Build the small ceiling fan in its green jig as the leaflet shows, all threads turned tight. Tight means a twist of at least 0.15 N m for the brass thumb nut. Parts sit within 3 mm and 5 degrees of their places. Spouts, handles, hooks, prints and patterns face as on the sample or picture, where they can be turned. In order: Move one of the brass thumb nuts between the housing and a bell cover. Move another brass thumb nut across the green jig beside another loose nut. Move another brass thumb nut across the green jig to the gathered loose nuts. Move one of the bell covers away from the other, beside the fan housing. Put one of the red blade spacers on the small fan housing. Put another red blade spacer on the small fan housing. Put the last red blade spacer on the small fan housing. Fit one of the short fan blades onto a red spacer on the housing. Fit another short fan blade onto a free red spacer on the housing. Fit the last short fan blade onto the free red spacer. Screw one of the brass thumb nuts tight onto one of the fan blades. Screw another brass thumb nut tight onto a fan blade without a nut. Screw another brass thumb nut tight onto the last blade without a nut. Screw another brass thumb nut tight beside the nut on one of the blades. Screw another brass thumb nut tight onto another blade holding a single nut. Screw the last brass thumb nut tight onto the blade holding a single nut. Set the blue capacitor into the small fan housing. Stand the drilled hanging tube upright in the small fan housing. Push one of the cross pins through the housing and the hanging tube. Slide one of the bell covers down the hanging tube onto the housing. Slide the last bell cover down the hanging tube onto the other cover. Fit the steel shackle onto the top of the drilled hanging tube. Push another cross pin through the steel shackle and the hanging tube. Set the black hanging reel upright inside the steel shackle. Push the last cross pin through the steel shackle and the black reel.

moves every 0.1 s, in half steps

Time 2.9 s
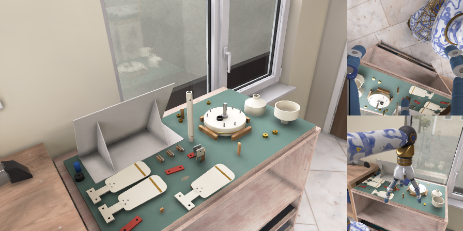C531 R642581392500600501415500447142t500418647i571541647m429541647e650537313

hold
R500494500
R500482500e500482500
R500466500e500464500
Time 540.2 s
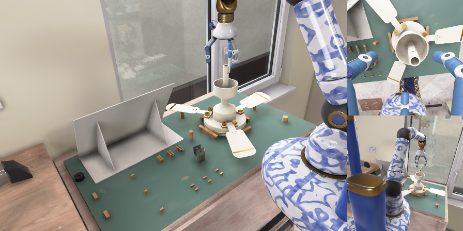C531 R542593505498600503600502497104t500440647i552530647m449529646e578523430

R467502457502478501500t500504500i496498500m505497500
R466512455502480501500i496498500m505498500
R467518453502480501500t500503500i496498500m505497500
R468528451502480501500t500507500i496498500m504498500
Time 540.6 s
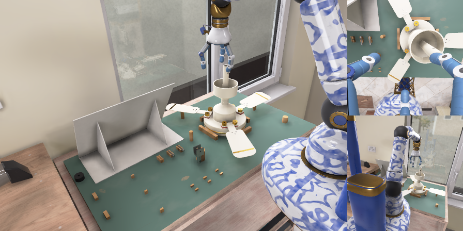C531 R536594497497600504599503511094t500444647i549528647m454526646e579520425

R469536452502480501500t500505500i496498500m505497500
R471544452502480501500t500507500i496498500
R471548452501480503500i496498500m504498500
R473552453501482503500t500504500i496497500m504498500
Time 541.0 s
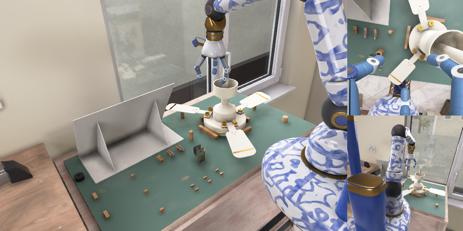C531 R529604486495600505596503527081t500452647i544525647m459523646e580519421

R473554453501482503500t500505499i494496499m504498498
R473554453502480501500t500505498i496497500m504498497
R475554454502480501500t500505497i496498498m505497494
R477556455502482501500t500505494i496498496
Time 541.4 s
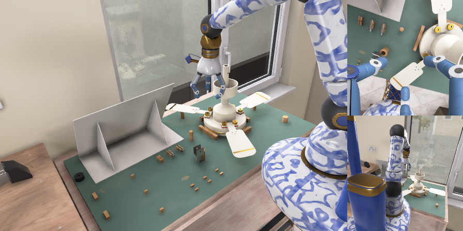C531 R523616476494600506591503541069t500458645i539522646m465520643e578519419

R477556455499482502500t500504494i495497494m504498494
R476556456499482502500t500504494i495498494m503498495
R476556456501482503500t500504495i496498494m504498494
R476556456504482501500i496498494m503498495
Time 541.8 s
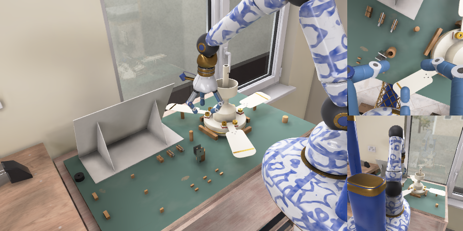C531 R517628466492600506585503553056t500464637i532519639m470518636e574521419

R476556456502480501500t500502498i496498494m504497496
R479556460501480503500t500501498i496497495m503498498
R480554462501482503500t500502497i496497497m504498499
R482554463502482501500t500503497i496497499
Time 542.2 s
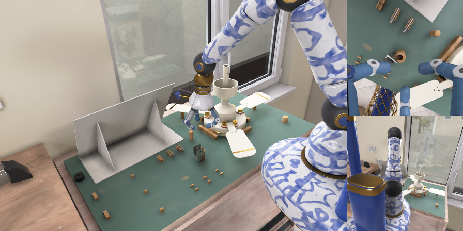C531 R513639458491599506577503563049t500466635i528516633m473515633e568523419

R483552467502482501500t500504498m502499500
R486548475501482503500t500504499i498499500
R490544481501484503500t500503500
R495536492t500499501i498499499m502499499
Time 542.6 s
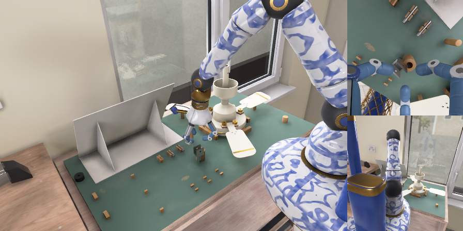C531 R509651452490599506567503574041t500471632i524514633m476514632e561527421

R499528497t500503498i494497497m506496497
R503516499t500501500i500501500m500500501
Ri502501501m498501501
R500500500t500500501
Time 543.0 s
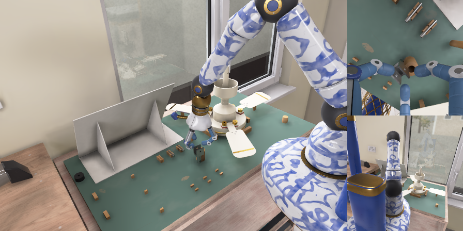C531 R509655451489599506567503574038t500472632i523513632m477513632e559529422

hold
R500498500
R499496497499506497500
R498494493497512497500
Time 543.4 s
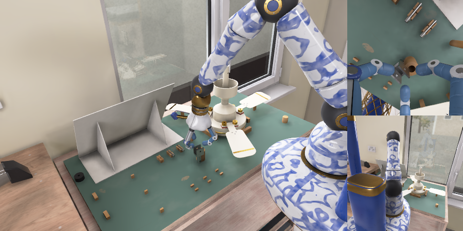C531 R509655451490599506568502573040t500472632i524514632m476514633e559529422

R497492490498520495500
R497492490496524494500e495502492
R495498490497526492500e490506494
R497506490497528492500
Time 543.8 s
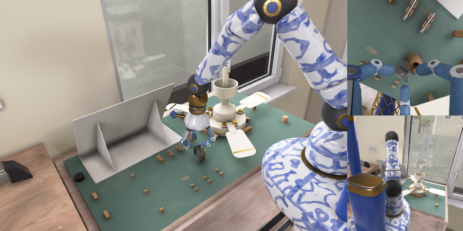C531 R508654449494600505577502563040t500472632i524514632m475514633e558530420

R497510492496524494500
R498512495498520495500
R497512497498516495500
R498510495499512497500
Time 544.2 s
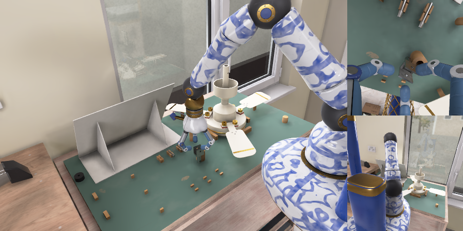C531 R508656447500600503588499548040t500472632i524514632m475514633e554532419

hold
hold
hold
R500510500498500499500
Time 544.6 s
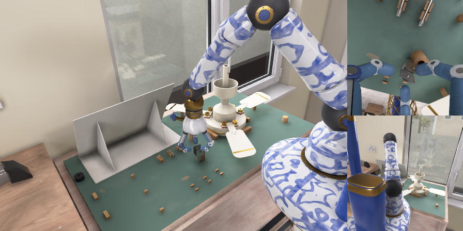C531 R508657447500600503589499546040t500472632i524514632m475514633e553533418

R500520500
R500526500
R500524500
R500522500
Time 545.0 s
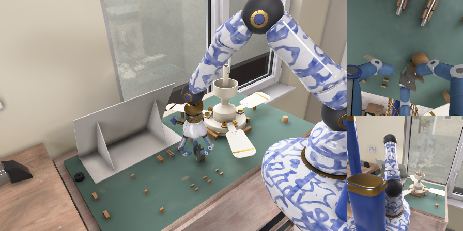C531 R508662447500600502589499546040t500472632i524514632m475514633e551535420

R500518500
R500510500
hold
hold
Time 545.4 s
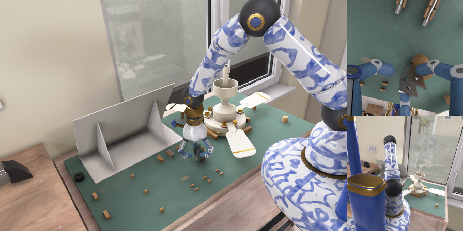C531 R508664447500600502589499546040t500472632i524514632m475514633e549537421

Rt500504500i498499500m502499500
Rt500506500i496498500m504498500
Ri496498500
Rt500504500i496498500m504498500
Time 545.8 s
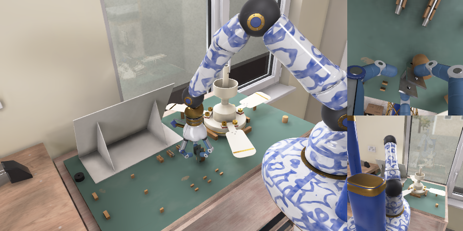C531 R508664447500600502589499546032t500477632i521512633m479512633e549537421

Ri496498500m504498500
Rt500502500i496498500m504498500
Rt500503500i499499500m500499500
Rt500499499i498499498m502499498
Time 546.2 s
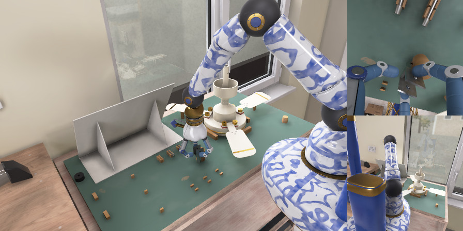C531 R508664447500600502589499546027t500480633i519510633m481511633e549537421

Rt500501498i495498497m505498497
Rt500502497i493496495m508496495
Rt500503498
Ri493497496
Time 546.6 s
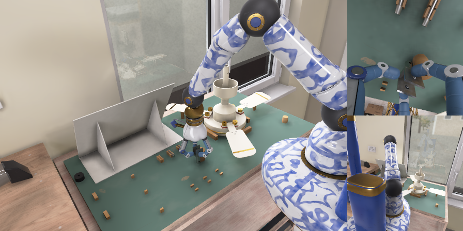C531 R508664447500600502589499546024t500482630i519508632m481508632e549537421

hold
Rm507499497
hold
hold
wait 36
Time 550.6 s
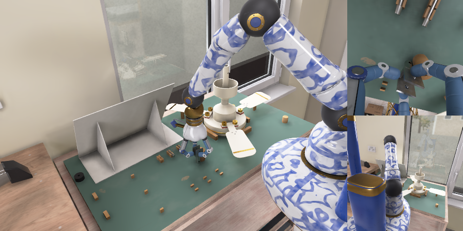C531 R508664447500600502589499546023t500482630i519508632m481508632e549537421

R501482498
R499462497
R500442496
R501430498
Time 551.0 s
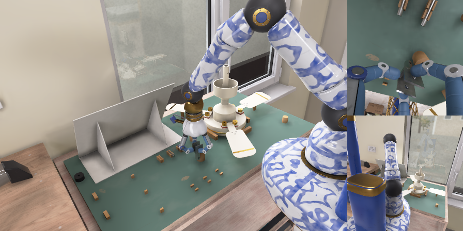C531 R508657446500600502589499546023t500482630i519508632m481508632e553533418

R509420514
R521414534501496498500
R530416550
R533418558498496499500
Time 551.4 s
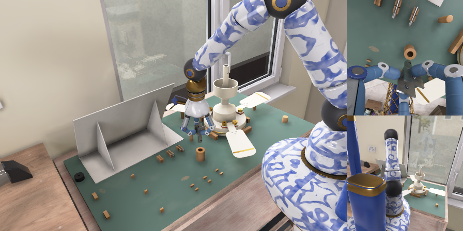C531 R512640453500600502588499547023t500482630i519508632m481508632e563525417

R534420561498496499500
R537422564501496498500
R537422566501496498500
R537424566498496499500
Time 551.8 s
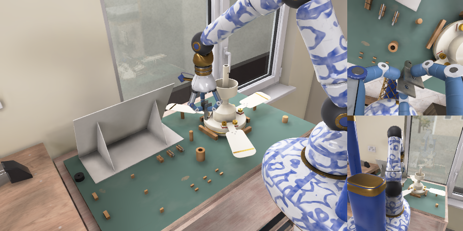C531 R519625464501600502587498549023t500482630i519508632m481508632e573521418

R538424567498496499500
R538424566
R538426566501496498500
R537428566
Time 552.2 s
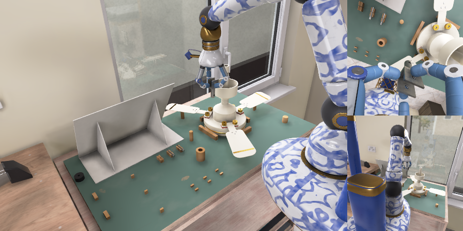C531 R528607480501600501585499552023t500482630i519507632m481508632e578520421

R538428568501496498500
R538430566
R538432568500496500500
R537440566500496500500
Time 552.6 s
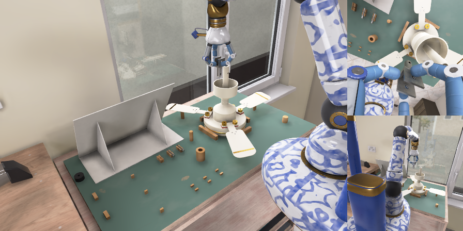C531 R536592494501600501584498554023t500482630i519507632m481508632e579521426

R536454561501496498500
R533468558
R528486550500496500500
R523504541
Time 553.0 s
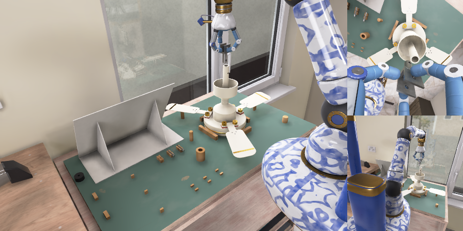C531 R543585505502600501583498556023t500482630i519507632m481508632e578524433

R514516525
R505520508
hold
R500504500
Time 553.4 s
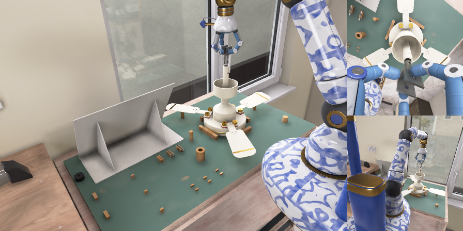C531 R545588510502600501582498557023t500482630i519507632m481508632e578525435

hold
hold
hold
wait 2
R498500499501500498500
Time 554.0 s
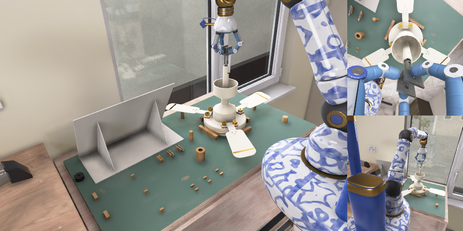C531 R545588510502600501582498557023t500482630i519507632m481508632e578525435

R498504499
R499508497
R501510498
R500510500
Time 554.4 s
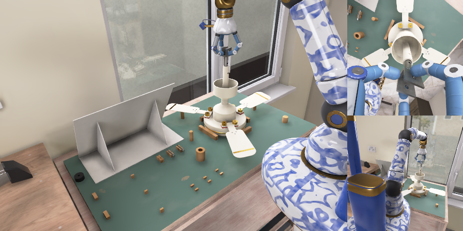C531 R545590510503600502582497557023t500482630i519507632m481508632e578525435

R500510500
R500510500
R500510500
R500510500
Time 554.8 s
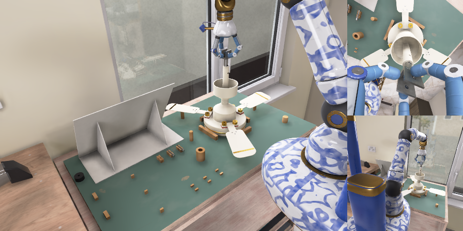C531 R545592510502600502582497557023t500482630i519507632m481508632e577525435

R500510500
R503510499
R502510501
R500510500
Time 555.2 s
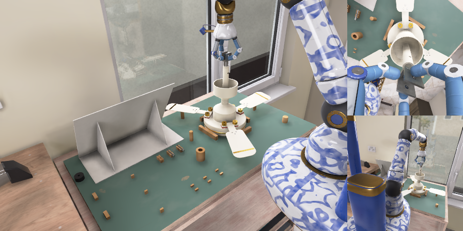C531 R545594510502600502582497557023t500482630i519507632m481508632e577525435

R500510500
R501510498
R500508500
R500508500
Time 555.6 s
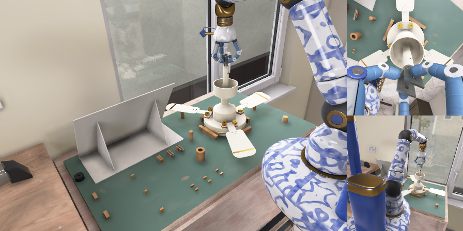C531 R545597510502600502582497557023t500482630i519507632m481508632e577526435

R500510500
R500510500
R500510500
R500510500
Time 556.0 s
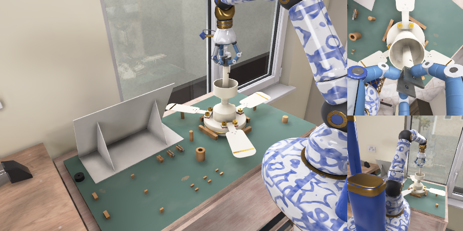C531 R545599510503600501582497557023t500482630i519507632m481508632e577526436

hold
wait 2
Rt500499500i494500497m506500497
Rt500494502i500503499m500503499
Rt500489503i506506501m494506501
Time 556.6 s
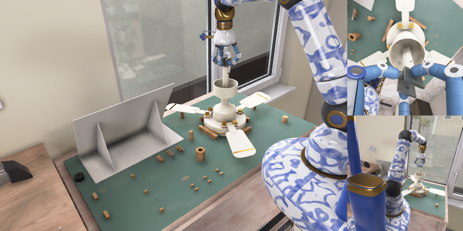C531 R545600510502600502582497557025t500481630i519508632m481509632e577526436

Rt500488503i508507501m492507501
Ri508506501m492506501
Ri504504500m496503500
Rt500499500i501502500
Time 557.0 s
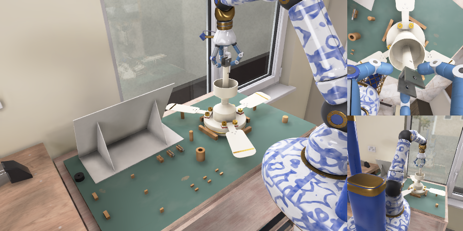C531 R545600510502600502582497557046t500469633i527516632m473516632e577526436

hold
hold
R500484500
R501466498500498500500t500501499i498498500m502499500
R496458494500492500500t500499500i499499500m501499500
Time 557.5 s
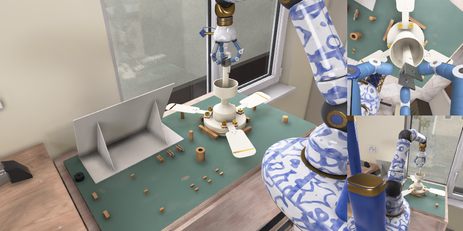C531 R545597510502600502582497557046t500469633i527516632m473516632e577525435

R487462489500484500500t500502499i496497498m504498498
R471476476500476500500t500503500i497498500m503498500
R460496465500468500500i496498500m504498500
R453518456500464500500t500504500i497498501m503498501
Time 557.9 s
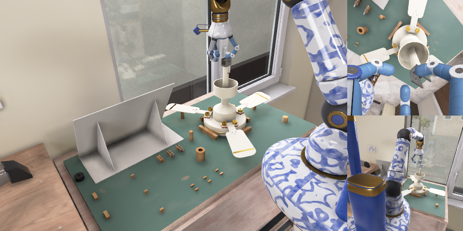C531 R538592504502600502568497573038t500472632i523513632m477513632e577524433

R450536453499462502500t500505501i496498501m503498501
R450548453499464502500t500504500i496498500m504498500
R450556453499464502500t500504500i496498500m504498500
R448562452500462500500t500503500i497498500m504498500
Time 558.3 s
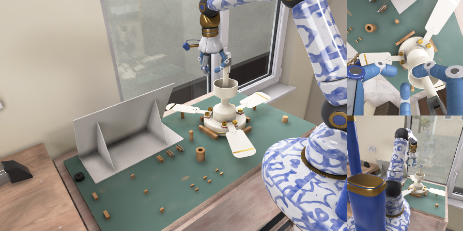C531 R527603494501600503546497589028t500477633i518511632m481511632e575523429

R449564454500464500500t500503500
R447566454499464502500t500499500m500499500
R448568452501464503500t500501498i496498498m503498498
R448568452501462503500t500502500i499500500m501500500
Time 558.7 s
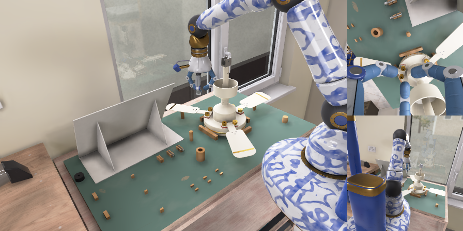C531 R517616485500600503524497597024t500478632i517510632m483510632e570525429

R450568453500462500500t500502499i498499499m502499499
R447570454500462500500t500503499i497498498m504498498
R449568454501464503500t500501501i501500501m499500501
R447568454501464503500
